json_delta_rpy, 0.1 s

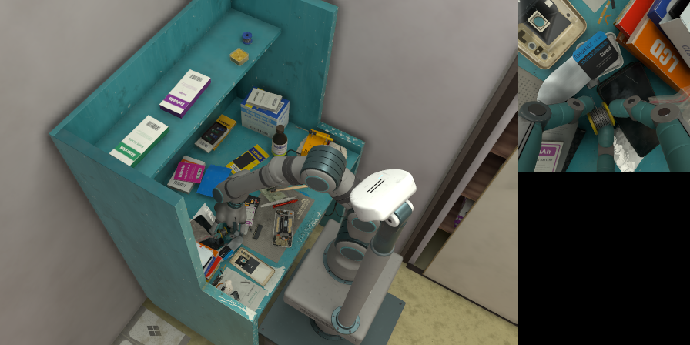R 477 100 30, 15 31 -94, 96 17 20, 27, tips 0 -26 179, 16 9 176, -21 16 180. Camera -73 701 1677, 29 -46 -84, -85 -53 -1

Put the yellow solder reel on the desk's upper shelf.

{"arm": {"position": {"x": 0.0, "y": -0.1, "z": 11.0}, "grip": 0.07}}
